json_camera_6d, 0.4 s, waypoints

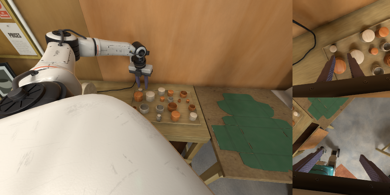R 380 114 0, 0 72 70, 55 58 -60, 128. L -23 -76 772, 6 60 80, 95 22 -24, 41. Base. Head 57 44. Camera 1359, 0 -72 -69
{"right": {"position": [0.380, 0.114, 0.000], "rotation": [0.837, -0.381, 0.393, 0.547, 0.582, -0.602], "gripper": 0.128}, "left": {"position": [-0.023, -0.076, 0.772], "rotation": [0.319, -0.770, 0.552, 0.946, 0.222, -0.237], "gripper": 0.041}, "base": [0.000, 0.000, 0.000], "head": [0.990, 0.767]}

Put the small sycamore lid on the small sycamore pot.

{"right": {"position": [0.380, 0.115, 0.001], "rotation": [0.837, -0.380, 0.394, 0.547, 0.581, -0.602], "gripper": 0.128}, "left": {"position": [-0.043, -0.092, 0.812], "rotation": [0.290, -0.780, 0.555, 0.956, 0.207, -0.209], "gripper": 0.041}, "base": [0.000, 0.000, 0.000], "head": [0.989, 0.767]}
